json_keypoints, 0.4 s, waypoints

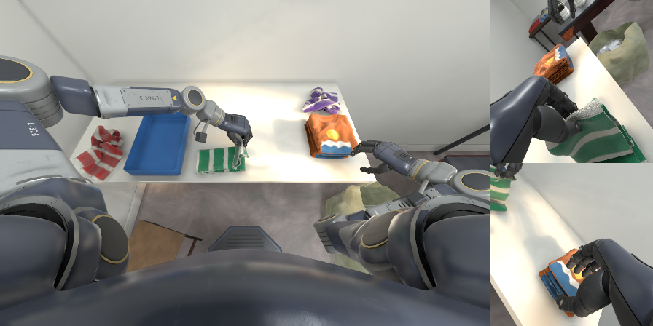R 364 -392 178, 32 19 -93, 81 46 37, 44, tips 15 17 124, 21 76 126, 4 77 126, -13 77 122, -27 79 109. L 454 8 155, 1 -16 -99, -1 99 -16, 5, tips 15 -34 125, 21 -54 126, 3 -53 127, -13 -48 122, -28 -49 110. Base. Head 0 62. Camera 98 -1 667, 47 0 -88, 0 -100 0
{"right": {"points": [324.8, -414.6, 289.0, 337.6, -406.9, 165.7, 389.4, -377.3, 189.7], "thumb": [14.9, 17.1, 124.5], "index": [21.3, 76.4, 125.7], "middle": [3.7, 76.5, 125.5], "ring": [-12.5, 76.8, 121.6], "little": [-27.0, 78.9, 109.2]}, "left": {"points": [453.6, 27.3, 273.8, 454.1, 20.4, 153.4, 454.5, -3.9, 157.3], "thumb": [14.7, -33.7, 125.5], "index": [21.4, -53.8, 126.5], "middle": [3.1, -52.7, 126.5], "ring": [-13.0, -48.0, 121.8], "little": [-28.0, -49.3, 109.6]}, "base": [0.0, 0.0, 0.000], "head": [-0.001, 1.081]}

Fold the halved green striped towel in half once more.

{"right": {"points": [325.0, -414.7, 289.0, 337.7, -407.0, 165.6, 389.6, -377.3, 189.7], "thumb": [15.0, 16.9, 124.3], "index": [21.0, 75.8, 126.1], "middle": [3.8, 76.1, 124.8], "ring": [-12.4, 76.4, 121.5], "little": [-27.4, 78.3, 109.4]}, "left": {"points": [452.7, 31.9, 273.2, 453.2, 22.7, 153.1, 453.5, 3.0, 156.3], "thumb": [16.8, -54.4, 118.2], "index": [20.1, -41.4, 121.7], "middle": [4.6, -46.0, 122.7], "ring": [-12.8, -46.9, 121.3], "little": [-27.9, -49.2, 109.6]}}
